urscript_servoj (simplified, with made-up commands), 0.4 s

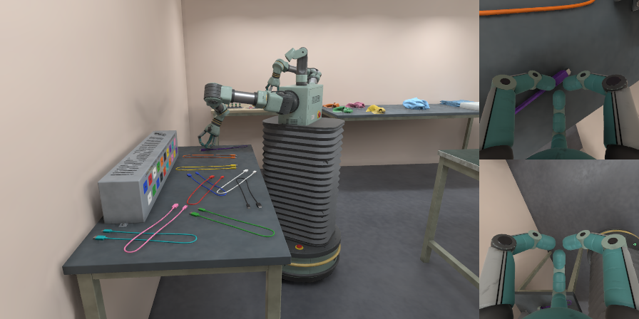R joints 148 71 -120 119 -121 116 24, 419 -411 269, 35 -13 -93, -87 32 -37, 13, tips 0 -14 133, 12 7 133, -12 7 133. L joints 107 44 -126 119 -145 96 100, 500 318 25, 32 37 -87, 56 67 49, 13, tips 0 15 132, 13 -7 133, -13 -7 133. Torso joints 272. Base. Camera -593 1687 487, 50 -81 -30, -85 -52 -2
right: servoj([2.5810, 1.2418, -2.0975, 2.0720, -2.1181, 2.0226, 0.4260])
right: rq_move(232)
right: set_thumb([0.000, -0.014, 0.133])
right: set_index([0.012, 0.007, 0.133])
right: set_middle([-0.012, 0.007, 0.133])
left: servoj([1.8600, 0.7705, -2.2018, 2.0704, -2.5381, 1.6742, 1.7501])
left: rq_move(231)
left: set_thumb([0.000, 0.015, 0.132])
left: set_index([0.013, -0.007, 0.133])
left: set_middle([-0.013, -0.007, 0.133])
set_torso([0.272])
set_base([0.000, 0.000, 0.0000])

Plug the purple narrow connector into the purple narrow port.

right: rq_move(231)
right: set_thumb([0.000, -0.015, 0.133])
right: set_index([0.012, 0.007, 0.132])
right: set_middle([-0.012, 0.007, 0.132])
left: servoj([1.8234, 0.7667, -2.2054, 2.0594, -2.5650, 1.6598, 1.7716])
left: set_index([0.013, -0.007, 0.132])
left: set_middle([-0.013, -0.007, 0.132])
set_base([0.000, 0.000, -0.0002])
